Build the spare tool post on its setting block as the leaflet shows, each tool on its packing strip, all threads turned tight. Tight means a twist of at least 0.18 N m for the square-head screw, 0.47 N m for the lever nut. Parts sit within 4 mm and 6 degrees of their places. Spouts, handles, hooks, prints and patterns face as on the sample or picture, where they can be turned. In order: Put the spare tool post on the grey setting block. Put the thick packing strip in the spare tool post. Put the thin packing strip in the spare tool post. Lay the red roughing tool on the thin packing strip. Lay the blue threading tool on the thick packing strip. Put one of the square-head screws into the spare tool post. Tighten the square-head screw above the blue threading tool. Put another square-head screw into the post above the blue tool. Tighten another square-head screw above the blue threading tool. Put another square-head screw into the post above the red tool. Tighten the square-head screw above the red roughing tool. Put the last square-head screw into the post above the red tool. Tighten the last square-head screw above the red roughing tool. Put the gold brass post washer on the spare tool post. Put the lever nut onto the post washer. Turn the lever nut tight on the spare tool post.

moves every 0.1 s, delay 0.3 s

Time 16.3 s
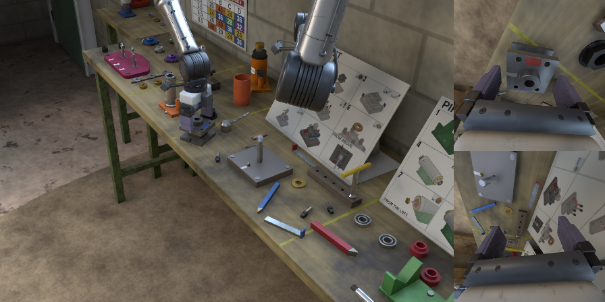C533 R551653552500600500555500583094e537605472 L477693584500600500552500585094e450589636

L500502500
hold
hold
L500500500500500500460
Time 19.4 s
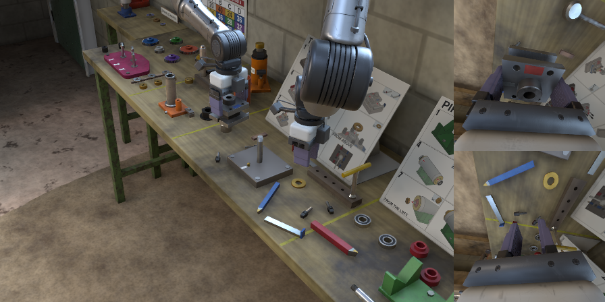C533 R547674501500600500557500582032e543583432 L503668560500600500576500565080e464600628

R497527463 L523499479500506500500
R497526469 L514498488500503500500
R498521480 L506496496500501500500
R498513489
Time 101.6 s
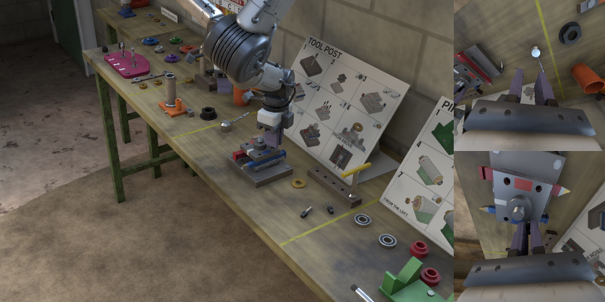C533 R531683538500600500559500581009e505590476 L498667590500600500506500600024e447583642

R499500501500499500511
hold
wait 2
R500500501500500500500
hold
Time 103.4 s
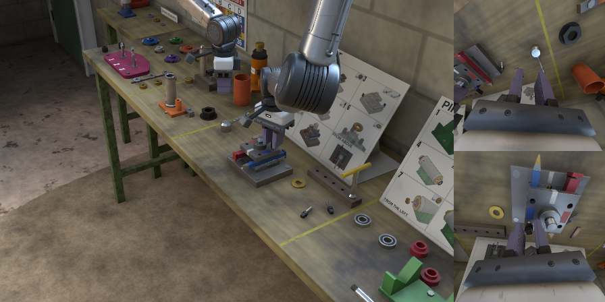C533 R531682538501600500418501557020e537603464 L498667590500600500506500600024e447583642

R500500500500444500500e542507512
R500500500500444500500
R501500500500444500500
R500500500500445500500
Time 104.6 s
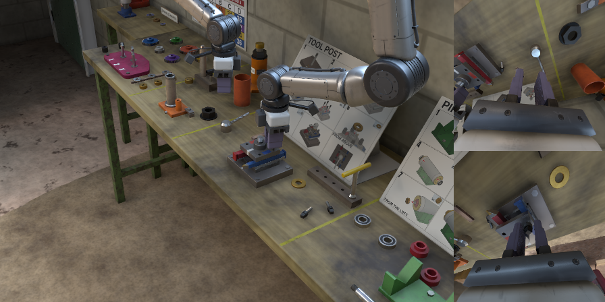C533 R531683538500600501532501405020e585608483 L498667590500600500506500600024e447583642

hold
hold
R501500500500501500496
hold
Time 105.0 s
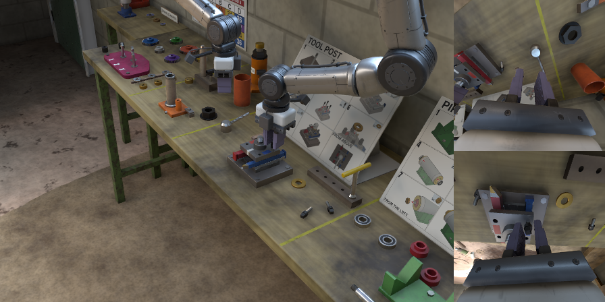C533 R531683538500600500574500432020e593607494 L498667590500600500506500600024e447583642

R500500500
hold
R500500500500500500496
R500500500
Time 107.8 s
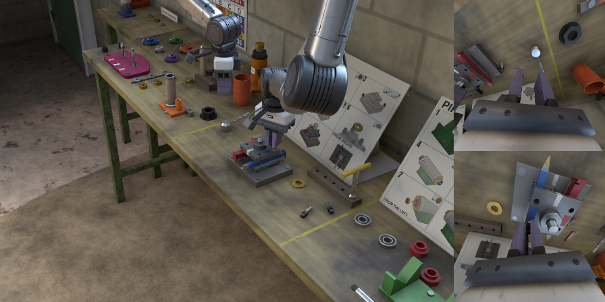C533 R531683538500600500422500563009e541603464 L498667590500600500506500600024e447583642

R500500500500553501500
R500500501500553500500
R500500501500553500500e461483521
R500500501500553500500e469485520
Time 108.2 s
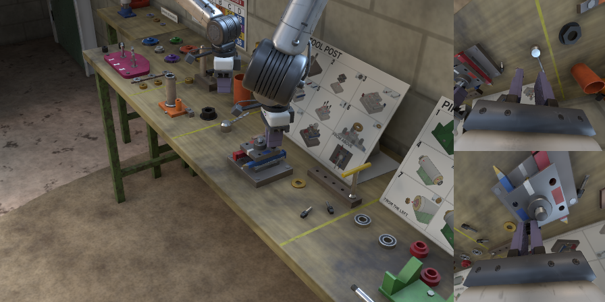C533 R531683538500600500490500599009e522598466 L498667590500600500506500600024e447583642

R500500501500541500500e484492512
R500500501500521500505
R500500501500507500505
hold
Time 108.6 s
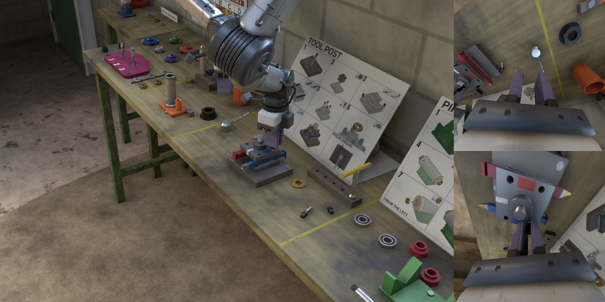C533 R531683537500600500561500579011e507591475 L498667590500600500506500600024e447583642

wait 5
R500500502
hold
hold
R500500502501501500511
hold
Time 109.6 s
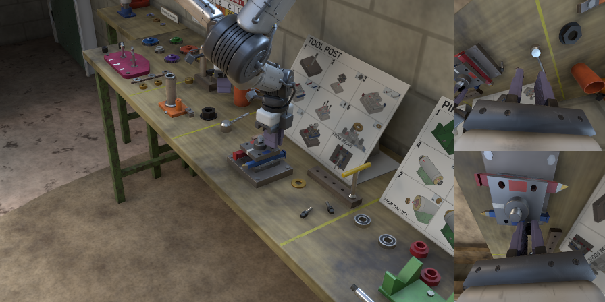C533 R531683537500600499569500573011e505590476 L498667590500600500506500600024e447583642

hold
R500500502500500500500
hold
hold
R500497500
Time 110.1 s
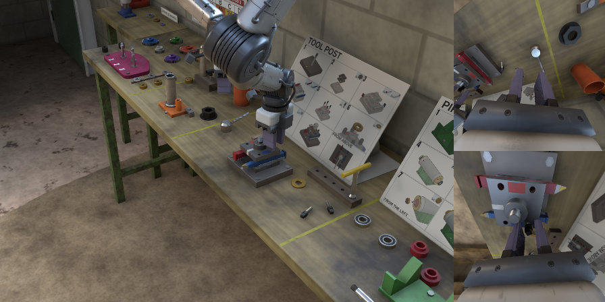C533 R531683538500600500569500572022e505590476 L498667590500600500506500600024e447583642

R500493500
R500486500
R500479500e495493493
R499479500
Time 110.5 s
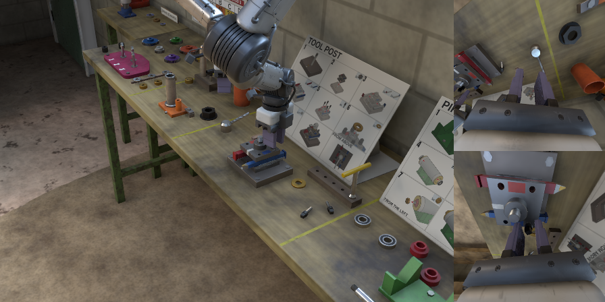C533 R531682538500600500569500572022e505590476 L498667590500600500506500600024e447583642

R500484499
R500490500
R500496500
hold
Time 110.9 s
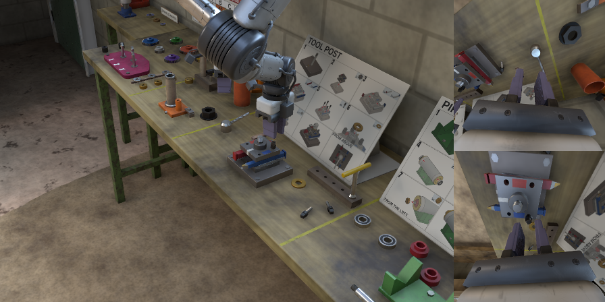C533 R531673538500600500569500572022e502587473 L498667590500600500506500600024e447583642

hold
hold
hold
R500500499
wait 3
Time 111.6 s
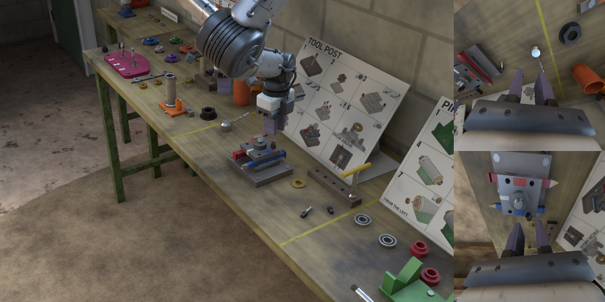C533 R531672538500600500569500572022e501586473 L498667590500600500506500600024e447583642

R501496497500499500500 L502502496
R502492492500497500500 L505506491
R504487482500494500500 L509512483e510515488
R505485473500492500500 L513516477
R508486463500491500500 L517521473
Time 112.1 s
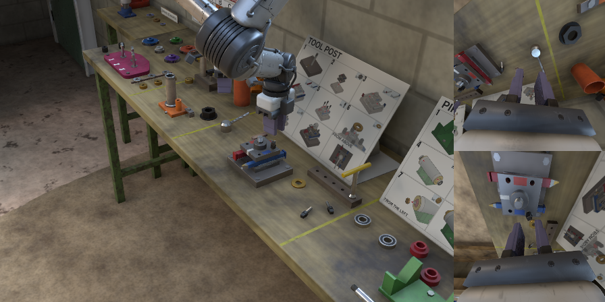C533 R531672537500600500569500573022e501586472 L498668589500600500506500600024e447584641

R509490458500490500500e515488457 L517525470
R509493459500490500500e519489458 L517528472
R508496463500491500500 L515529475
R506498474500494500500 L512529480
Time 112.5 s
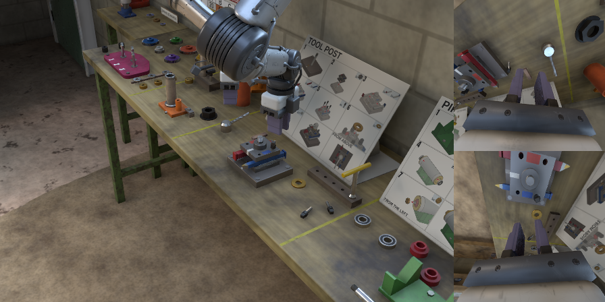C533 R533666527500600500560500580022e503582461 L503674581500600500506500600024e452592633

R504500484500496500500 L508528484
R501500493 L505522491
L502513496
L501506499
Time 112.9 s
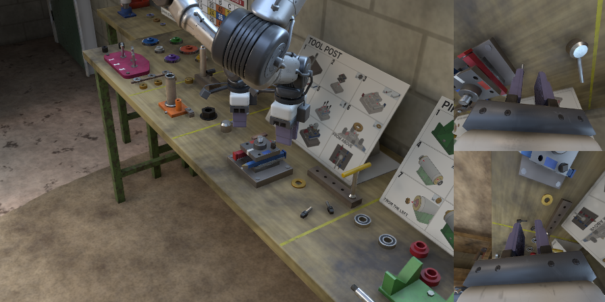C533 R536664511500600500550500587022e510577445 L509687569500600500506500600024e460601621

hold
hold
hold
L499500500500500500494
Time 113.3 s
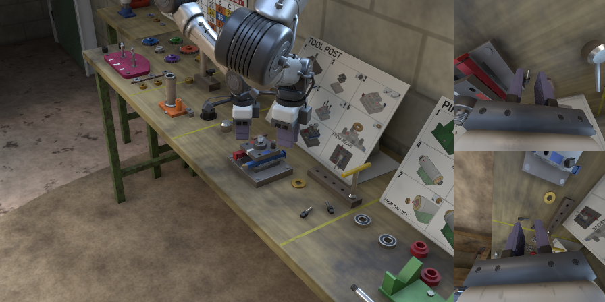C533 R536664509500600500548500588022e511576443 L511694567500600500506500600024e463604617

hold
hold
hold
hold
L500504500
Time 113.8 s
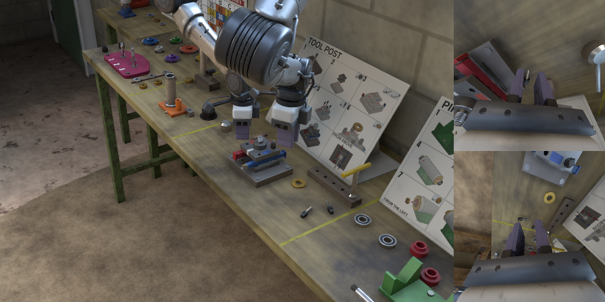C533 R536664509500600500548500588022e511576444 L511694567500600500506500600018e463604617

L500509500
L501515500
L501518500
L501519500
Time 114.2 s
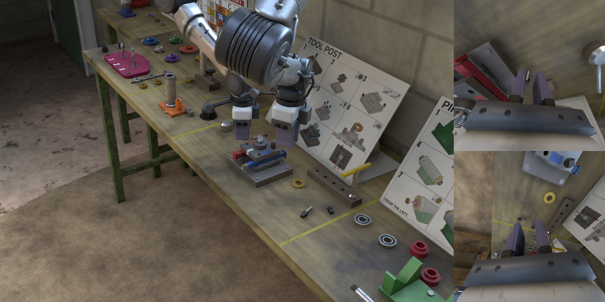C533 R536664509500600500548500588022e511576444 L511695567500600500506500600018e463604616

L500516500
L500511500
L500506501e505501501
hold
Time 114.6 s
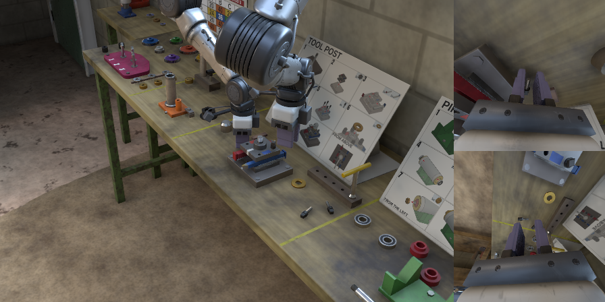C533 R536664509500600500548500588022e511576444 L511703567500600500506500600018e466606613

R501500500
L499500499500501500500
L499500499500501500482
hold
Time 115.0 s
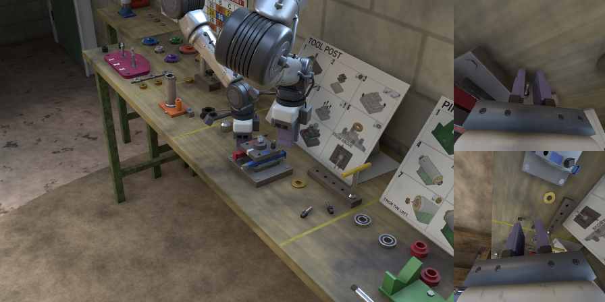C533 R537664509500600500548500588022e511576444 L511705567500600500506500600018e468606613

hold
L500500500
hold
hold
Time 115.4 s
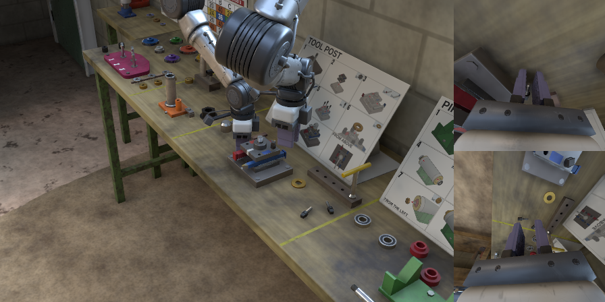C533 R537664509500600500548500588022e511576444 L511705567500600500506500600011e468606613

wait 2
L500497500
L500493500500500499500
L500486500500500497500
R499500500500500501503 L501481500500500494500
R499497502500499502500 L502478499499501490500
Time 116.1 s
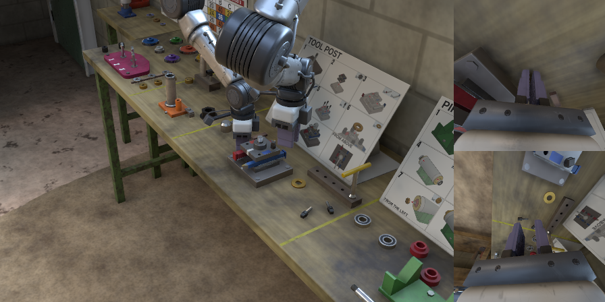C533 R537664509500600500548500588022e511576444 L511704567500600500506500600006e467606613

R498492504501498503500 L502477498499501486500
R494486510502496506500 L501476497498501484500
R491483515502494509500 L500476496498501483500
R489482523503493511500 L500477496499501482500
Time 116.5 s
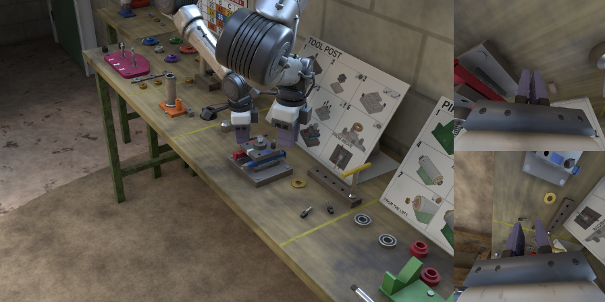C533 R537663509499600500548500588022e511576443 L511697567509600499507500600006e462604616

R486483528504493512500e508515510 L499477494499501482500e478487502
R483486531504492513500 L497478491499502482500
R484489533505492514500 L496479491498502482500
R483491534505492514500 L494480489498501483500
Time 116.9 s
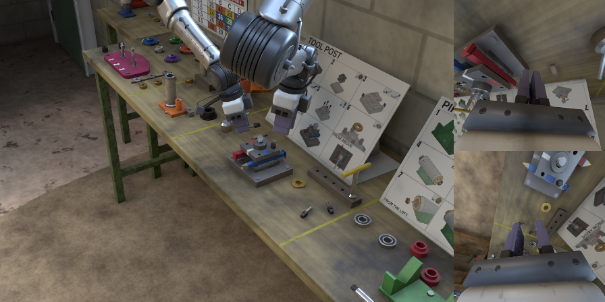C533 R533656516487599503541502591025e513578444 L512687565533594496509501600006e452598618

R483493534504492513500 L493481487499501483500
R483494534504493513500 L492484485499502482500
R483496533504493513500 L491486484499502482500
R483500531504493512500 L490489484499501484500
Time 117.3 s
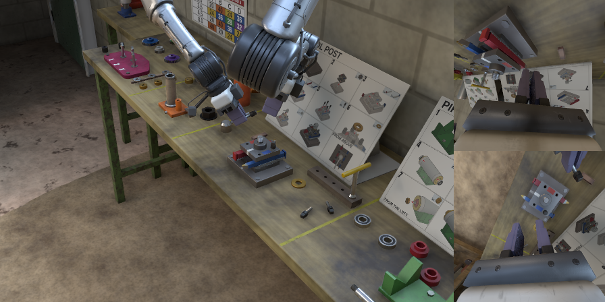C533 R526651530467594507529503596025e516586452 L510678561556583493511501599006e442593617

R484504526503494510500 L492491485499501486500
R485509518502496507500 L494494489499501489500
R486512511501498504500 L496496493499501493500
R490511505 L498499496499501497500
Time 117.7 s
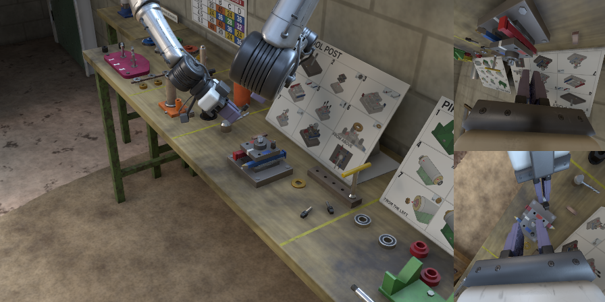C533 R519650544449586508518501598025e517594465 L506672554574566490513500599006e436589612

R494507502 L500500499
R497504500
hold
hold
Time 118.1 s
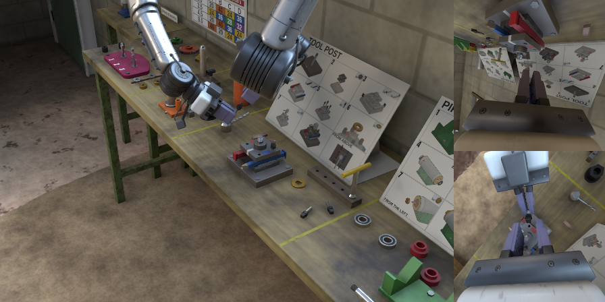C533 R513654550443582507514501599025e517596471 L504670551581557488515500599006e437590612

hold
R500501499
R498503499
R496505500501500500500
R495507500
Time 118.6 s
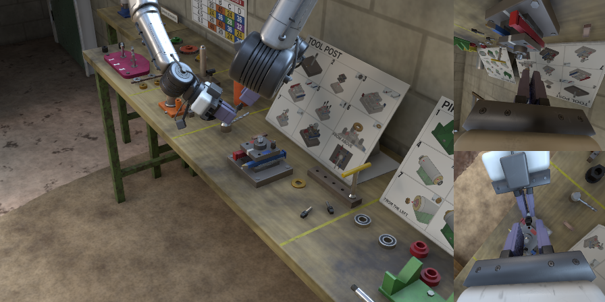C533 R512655550443582508514501599025e516596471 L504670551581557488515500599006e437590612

R495508500
R495508500501499500500
R496506501
R497504500
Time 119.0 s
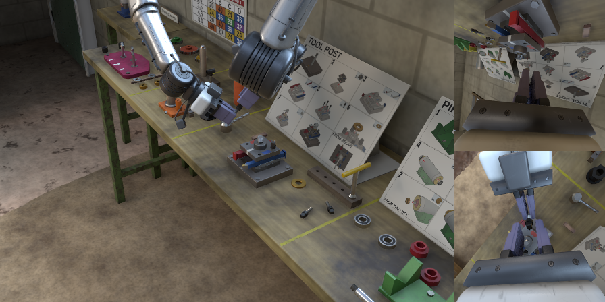C533 R511658550443582508514500599025e516596471 L504670551581557488515500599006e437590612

hold
hold
R500500500500500500475
hold
